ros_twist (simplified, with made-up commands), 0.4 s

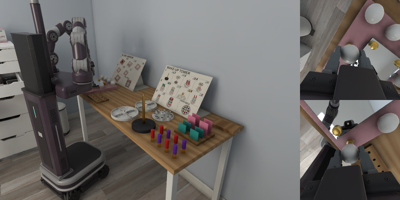R 273 36 101, -1 -1 -100, 73 -69 0, 43. L 456 217 100, 19 1 -98, 8 -100 1, 44. Base. Camera -706 -1239 600, 76 51 -40, 56 -83 1

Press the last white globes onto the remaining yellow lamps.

right_twist: {linear: {x: 0.000, y: -0.001, z: -0.073}, angular: {x: 0.00, y: 0.00, z: 0.00}}
right_gripper: {position: 0.034}
left_twist: {linear: {x: -0.001, y: 0.001, z: -0.076}, angular: {x: 0.00, y: 0.00, z: 0.00}}
left_gripper: {position: 0.034}
cmd_vel: {linear: {x: 0.000, y: 0.000}, angular: {z: 0.000}}
